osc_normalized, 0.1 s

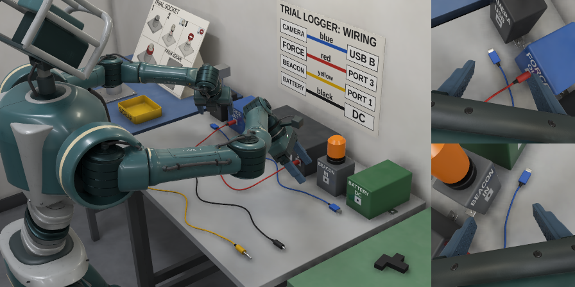R 624 -174 82, 39 -45 -80, -76 -65 -1, 88. L 624 263 91, 38 46 -80, 76 -65 0, 84. Base. Camera -324 -1304 1006, 45 75 -49, 84 -54 -6

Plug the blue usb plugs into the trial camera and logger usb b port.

[-0.012, -0.054, 0.001, 0.002, -0.002, -0.106, -0.60, -0.014, 0.013, -0.005, 0.003, 0.004, 0.118, -0.53, 0.000, 0.000, 0.000]
